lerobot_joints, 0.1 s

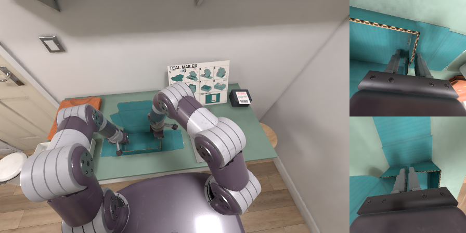R joints -29 38 39 80 -8 20 -49, 432 3 69, 9 -1 -100, -99 8 -9, 12. L joints 6 27 67 69 33 4 -43, 450 225 25, 23 -1 -97, 6 100 0, 39. Torso joints 753. Base. Head -10 54. Camera 13 -11 839, 57 -10 -81, -17 -98 0
{"right_j1.pos": -28.7, "right_j2.pos": 37.8, "right_j3.pos": 38.6, "right_j4.pos": 79.6, "right_j5.pos": -8.0, "right_j6.pos": 20.0, "right_j7.pos": -49.5, "right_grip.pos": 12, "left_j1.pos": 6.5, "left_j2.pos": 27.0, "left_j3.pos": 67.2, "left_j4.pos": 69.0, "left_j5.pos": 32.9, "left_j6.pos": 4.0, "left_j7.pos": -42.7, "left_grip.pos": 42, "t1.pos": 753.1, "forward.pos": 0.0, "left.pos": 0.0, "turn_left.pos": 0.0, "pan.pos": -9.9, "tilt.pos": 54.4}

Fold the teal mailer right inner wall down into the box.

{"right_j1.pos": -28.6, "right_j2.pos": 38.8, "right_j3.pos": 38.7, "right_j4.pos": 79.0, "right_j5.pos": -7.9, "right_j6.pos": 19.9, "right_j7.pos": -49.7, "right_grip.pos": 14, "left_j1.pos": 6.1, "left_j2.pos": 28.9, "left_j3.pos": 66.0, "left_j4.pos": 69.1, "left_j5.pos": 32.6, "left_j6.pos": 3.1, "left_j7.pos": -42.2, "left_grip.pos": 1, "t1.pos": 752.7, "forward.pos": 0.0, "left.pos": 0.0, "turn_left.pos": 0.0, "pan.pos": -9.9, "tilt.pos": 54.4}
